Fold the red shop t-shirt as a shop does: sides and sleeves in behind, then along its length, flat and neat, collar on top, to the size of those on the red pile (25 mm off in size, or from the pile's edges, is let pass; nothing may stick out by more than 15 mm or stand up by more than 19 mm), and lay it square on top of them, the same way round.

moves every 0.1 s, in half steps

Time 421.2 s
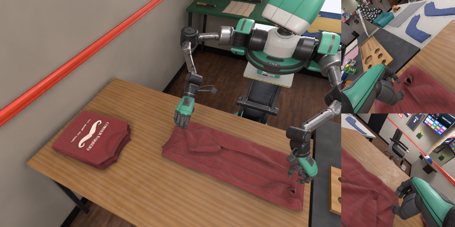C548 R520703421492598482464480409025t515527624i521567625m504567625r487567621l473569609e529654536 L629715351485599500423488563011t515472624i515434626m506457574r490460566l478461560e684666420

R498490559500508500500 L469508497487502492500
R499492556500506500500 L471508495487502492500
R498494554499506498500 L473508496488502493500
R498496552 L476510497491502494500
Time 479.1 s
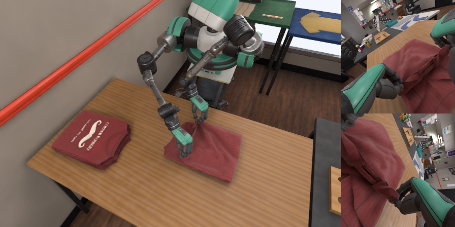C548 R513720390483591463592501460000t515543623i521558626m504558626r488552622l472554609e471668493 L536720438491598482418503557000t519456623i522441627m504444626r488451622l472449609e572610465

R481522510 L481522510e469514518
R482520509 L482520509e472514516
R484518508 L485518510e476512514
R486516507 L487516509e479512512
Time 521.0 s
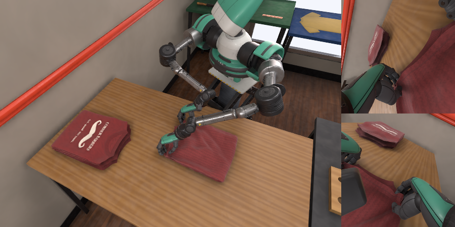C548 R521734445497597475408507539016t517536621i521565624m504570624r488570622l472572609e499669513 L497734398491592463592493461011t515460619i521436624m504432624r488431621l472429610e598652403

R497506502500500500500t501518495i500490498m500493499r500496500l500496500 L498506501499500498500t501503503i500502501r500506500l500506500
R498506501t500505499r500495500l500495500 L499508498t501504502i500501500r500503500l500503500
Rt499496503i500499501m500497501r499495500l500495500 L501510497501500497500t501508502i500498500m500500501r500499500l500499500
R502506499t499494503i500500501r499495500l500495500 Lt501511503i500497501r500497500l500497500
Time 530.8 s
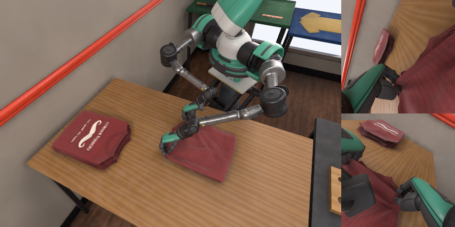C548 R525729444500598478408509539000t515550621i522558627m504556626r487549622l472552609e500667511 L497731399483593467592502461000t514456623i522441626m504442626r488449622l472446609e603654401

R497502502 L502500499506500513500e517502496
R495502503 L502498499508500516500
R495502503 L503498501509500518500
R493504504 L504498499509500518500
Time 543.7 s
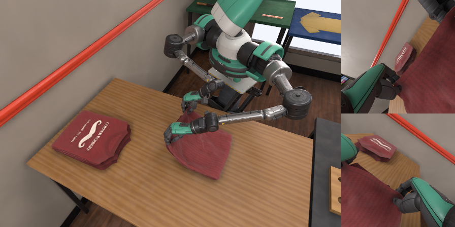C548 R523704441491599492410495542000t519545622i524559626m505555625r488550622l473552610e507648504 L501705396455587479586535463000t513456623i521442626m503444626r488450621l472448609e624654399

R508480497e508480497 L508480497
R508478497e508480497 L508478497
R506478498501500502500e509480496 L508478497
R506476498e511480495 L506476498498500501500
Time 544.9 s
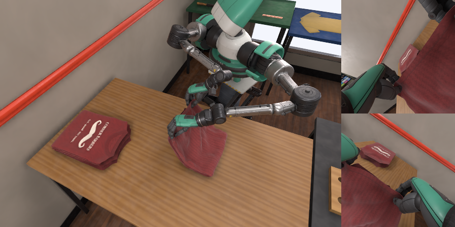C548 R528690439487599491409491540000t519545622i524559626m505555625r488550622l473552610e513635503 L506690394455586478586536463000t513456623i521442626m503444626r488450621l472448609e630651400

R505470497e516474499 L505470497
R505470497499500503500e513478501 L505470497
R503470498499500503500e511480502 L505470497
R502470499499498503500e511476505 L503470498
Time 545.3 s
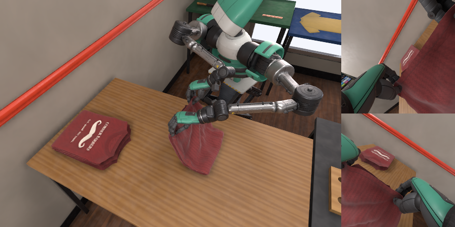C548 R528684438484598491409489540000t519545622i524559626m505555625r488550622l473552610e516630503 L507685393455586478586536463000t513456623i521442626m503444626r488450621l472448609e631650400

R501470497501498504500e512478504 L502470496
R501470497501498504500e514478503 L501470497501498502500
R502470499e514478503 L501470497
R500470500499498503500e513474506 L501468497
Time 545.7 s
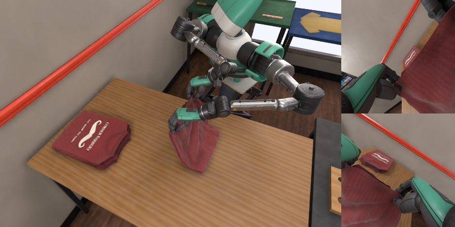C548 R528677438482598491409487538000t519545622i524559626m505555625r488550622l473552610e519625504 L507678393454586478586536464000t513456623i521442626m503444626r488450621l472448609e632648400

R499470498501498504500e513478506 L501468497501500502500
R499468498501498504500e515478504 L501468497
R501468497501498504500e515480504 L501470497499498503500
R501468497501498504500e515480504 L501468497501498504500
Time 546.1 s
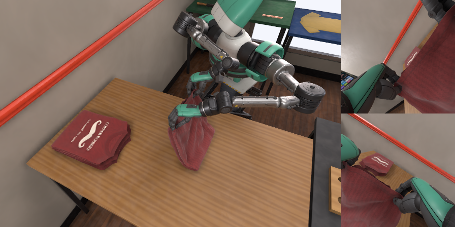C548 R528671437479597491408484537000t519545622i524559626m505555625r488550622l473552610e522621505 L507672392453586478586537464000t513456623i521442626m503444626r488450621l472448609e632647400

R499470498501498504500e515482504 L502470499
R499470498501498504500e515482504 L501470497502498503500
R499470498502498506500e517484503 L501470497502498503500
R501468497502498506500e515484504 L499468496502498506500
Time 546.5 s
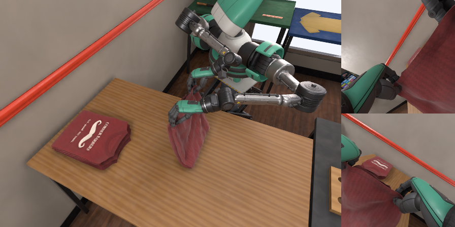C548 R528665437476597492409481536000t519545622i524559626m505555625r488550622l473552610e525617506 L507666391451585479585540466000t513456623i521442626m503444626r488450621l472448609e632646400

R501470497502498506500e517484503 L499470496502498506500
R499470496499498506500e517484503 L499470496502498506500
R499472496499498506500e517486503 L499472496502500506500
R498472494502498506500e518488502 L498474494503498505500
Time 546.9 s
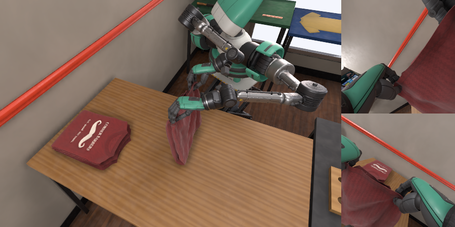C548 R528659436473596492409477534000t519545622i524559626m505555625r488550622l473552610e528614507 L507660390448583479583544467000t513456623i521442626m503444626r488450621l472448609e632645401

R498472494502496506500e517488501 L498472494503498505500
R496474493501496509500e516490502 L497472495502498506500
R493474493501496509500e514492500 L494474492500498507500
R487472492501496509500 L488474489500498507500
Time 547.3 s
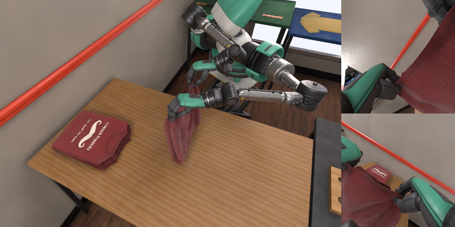C548 R527653434468594492410472532000t519545622i524559626m505555625r488550622l473552610e532612507 L506654389445581480582548469000t513456623i521442626m503444626r488450621l472448609e632644401

R481472489501496509500 L482472488503496508500
R477472487501496509500 L477474487504496509500
R473474484501496512500e501506494 L473474484502496511500
R470474484501496512500e496510493 L470476484502496511500
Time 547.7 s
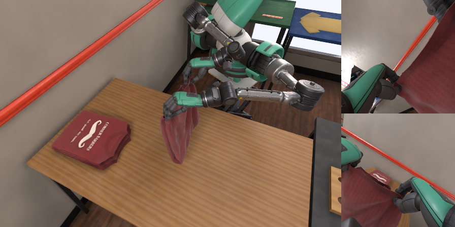C548 R522648431461592492411465529000t519545622i524559626m505555625r488550622l473552610e533612507 L501649386440578480579554472000t513456623i521442626m503444626r488450621l472448609e628644400

R467478483502496511500e492514491 L469476482502496511500
R466478484503494512500e490512492 L466476482502496511500
R466480484502494513500e488514493 L466480482502496511500
R465482483501494512500e487516494 L466484484502494511500
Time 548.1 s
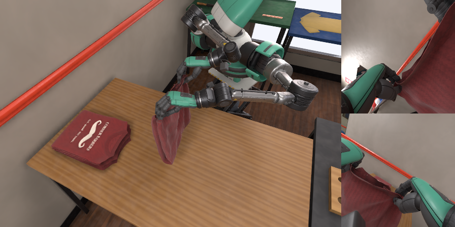C548 R514643427454589492413457525000t519545622i524559626m505555625r488550622l473552610e531614505 L494644382435573479576560475000t513456623i521442626m503444626r488450621l472448609e622643400

R465486483502494511500e486518493 L466488484504494509500
R466488484502494511500e486516493 L467488483504496509500
R467492486502494511500e484518494 L468492485502496511500
R470494487501494509500e483520492 L470494487502494511500
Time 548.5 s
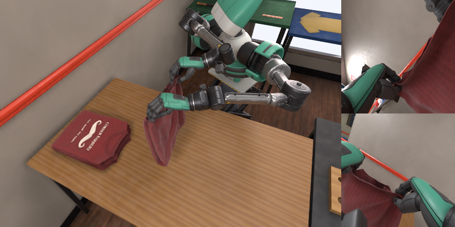C548 R507641424448585492415451521000t519545622i524559626m505555625r488550622l473552610e528618504 L487642378431570479573566479000t513456623i521442626m503444626r488450621l472448609e616644400

R470496487501494509500e483520492 L471494485503494508500
R468496488501494509500 L470494487503494508500
R468496488501494509500 L470496487503494508500
R468496488504494509500e486516497 L470496487503494508500
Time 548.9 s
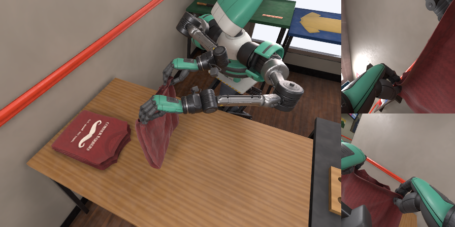C548 R500640421444582490418446516000t519545622i524559626m505555625r488550622l473552610e525621503 L480641375428566478570570484000t513456623i521442626m503444626r488450621l472448609e610644401

R468496488504494509500e486516497 L470496487503494508500
R467496486503494508500e486516500 L470498487503494508500
R468496488500494507500e484516498 L468496488503494508500
R469498489500494507500e482516502 L468496488503494508500
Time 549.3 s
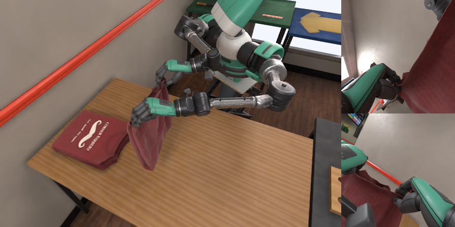C548 R493639418440579490420441512000t519545622i524559626m505555625r488550622l473552610e522625502 L474640372426563476566574488000t513456623i521442626m503444626r488450621l472448609e603645402

R468498488503492508500e484516501 L470498487502494506500
R466496489503494508500e485516503 L471496488502494506500
R469496489503494508500e487514502 L471498488502494506500
R470498491502494506500e485514503 L471498488502494506500
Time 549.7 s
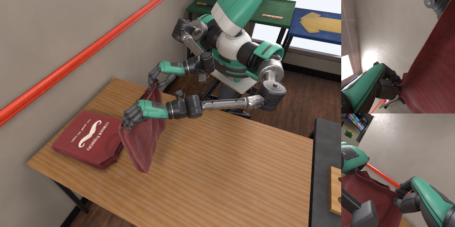C548 R486638415436576488423437507000t519545622i524559626m505555625r488550622l473552610e519628502 L467639369424560474564577492000t512456623i521442626m503444626r488450621l472448609e596646404

R472500490502494506500e485518503 L471498488502494506500
R470498491502494506500e488512501 L472498490503494508500
R472498490502494506500e491508504 L473498492502494506500
R473498492502494506500e490510499 L475496490502494506500
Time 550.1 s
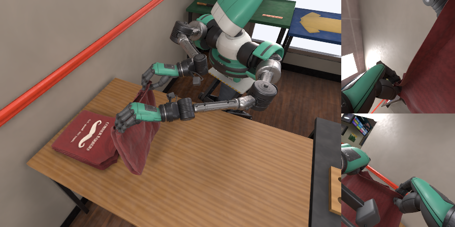C548 R479638413434574487425434503000t519545622i524559626m505555625r488550622l473552610e517631502 L461639366423557472560580496000t512456623i521442626m503444626r488450621l472448609e589648407

R476498492503494505500e491510501 L475496490502494506500
R476500492503494505500e491510501 L475500490502494503500
R476498492502494506500e489510502 L476498492502496503500
R477498494501496504500e491512501 L478498493501496504500
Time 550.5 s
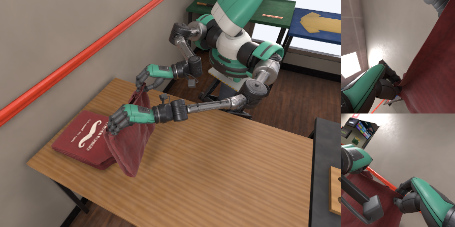C548 R474638411432572486428431498000t519545622i524559626m505555625r488550622l473552610e515633503 L456639364422555470558581499000t512456623i521442626m503444626r488450621l472448609e581650411

R479500494502496503500e494508502 L481502493501496504500
R488500496 L489500498
L497498499501498502500
hold
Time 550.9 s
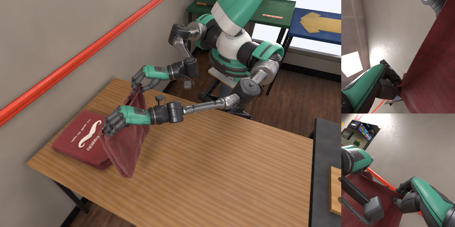C548 R470638410431571485429430496000t519545622i524559626m505555625r488550622l473552610e515634503 L453639363422554469557582501000t512456623i521442626m503444626r488450621l472448609e577651414

hold
hold
hold
hold
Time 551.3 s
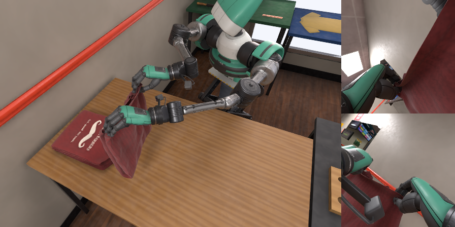C548 R471638410431571485429430496000t519545622i524559626m505555625r488550622l473552610e515634503 L453639363422554469556583501000t512456623i521442626m503444626r488450621l472448609e577651414

L501496502
hold
hold
hold
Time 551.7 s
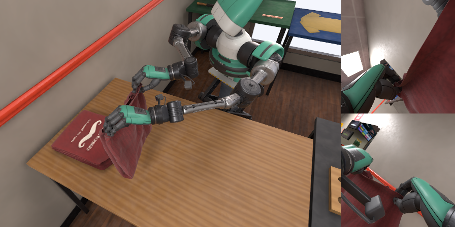C548 R471638410431571485429430496000t519545622i524559626m505555625r488550622l473552610e515634503 L453639363422554469556583501000t512456623i521442626m503444626r488450621l472448609e577651414

hold
hold
hold
hold
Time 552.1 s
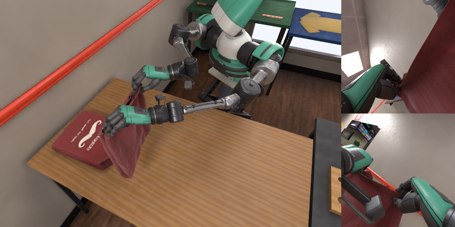C548 R471638410431571485429430496000t519545622i524559626m505555625r488550622l473552610e515634503 L453639363422554469556583501000t512456623i521442626m503444626r488450621l472448609e577651414

hold
hold
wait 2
B502496500
B505489500
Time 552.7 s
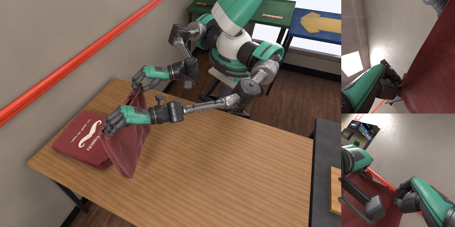C548 R471638410431571485429430496000t519545622i524559626m505555625r488550622l473552610e514634503 L453639363422554469556583501000t512456623i521442626m503444626r488450621l472448609e577651414

B510481500
B514473500
B518465500
B522457500
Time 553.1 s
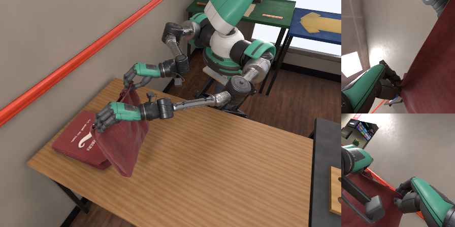C548 R460638415431571485429430496000t519545622i524559626m505555625r488550622l473552610e504634508 L442639368422554469556583501000t512456623i521442626m503444626r488450621l472448609e566651419

B525451500
B527446500
B529443500
B531439500
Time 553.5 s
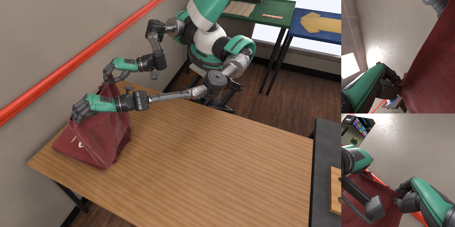C548 R437638426431571485429430496000t519545622i524559626m505555625r488550622l473552610e481634519 L420639379422554469556583501000t512456623i521442626m503444626r488450621l472448609e544651430

B532437500
L498500501 B533436500
B533436500
B532437500
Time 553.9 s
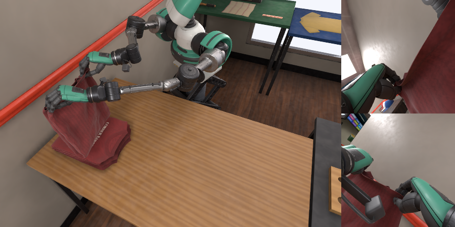C548 R410638439431571485429430496000t519545622i524559626m505555625r488550622l473552610e454634531 L392639392422554469556583501000t512456623i521442626m503444626r488450621l472448609e517651443

B530439500
B529443500
B527448500
B524454500
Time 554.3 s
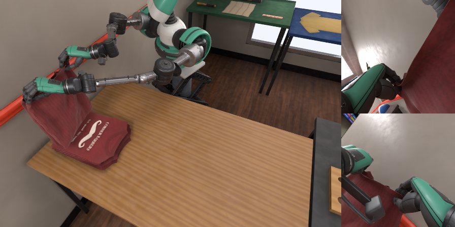C548 R385638451431571485429430496000t519545622i524559626m505555625r488550622l473552610e430634543 L367639404422554469556583501000t512456623i521442626m503444626r488450621l472448609e492651455

B520460500
B516467500
B513475500
B509484500
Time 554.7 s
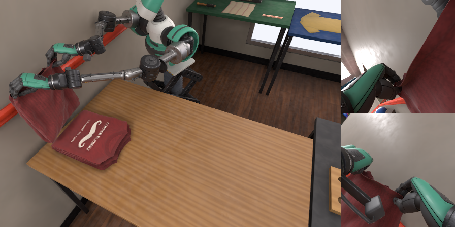C548 R370638458431571485429430496000t519545622i524559626m505555625r488550622l473552610e415634550 L353639411422554469557582501000t512456623i521442626m503444626r488450621l472448609e478651462

B504492500
hold
hold
hold
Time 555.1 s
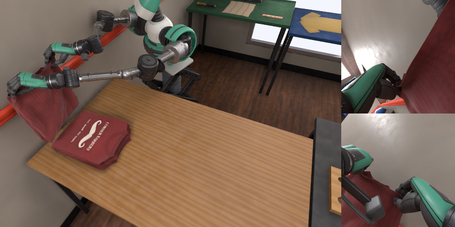C548 R369638458431571485429430496000t519545622i524559626m505555625r488550622l473552610e413634551 L352639412422554469556583501000t512456623i521442626m503444626r488450621l472448609e476651463

hold
hold
hold
hold
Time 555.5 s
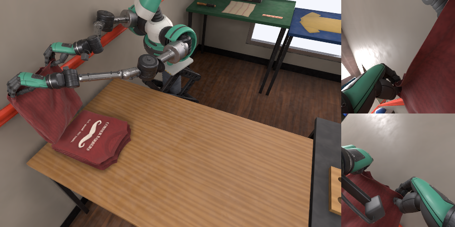C548 R369638458431571485429430496000t519545622i524559626m505555625r488550622l473552610e413634551 L351639412422554469556583501000t512456623i521442626m503444626r488450621l472448609e476651463

hold
hold
hold
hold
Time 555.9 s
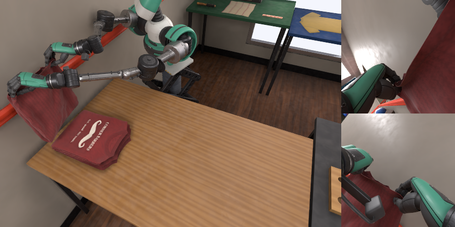C548 R369638458431571485429430496000t519545622i524559626m505555625r488550622l473552610e413634551 L351639412422554469556583501000t512456623i521442626m503444626r488450621l472448609e476651463

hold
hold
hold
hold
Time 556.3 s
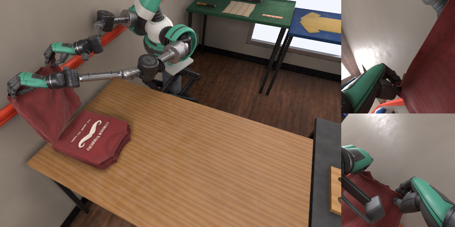C548 R369638458431571485429430496000t519545622i524559626m505555625r488550622l473552610e413634551 L351639412422554469556583501000t512456623i521442626m503444626r488450621l472448609e476651463

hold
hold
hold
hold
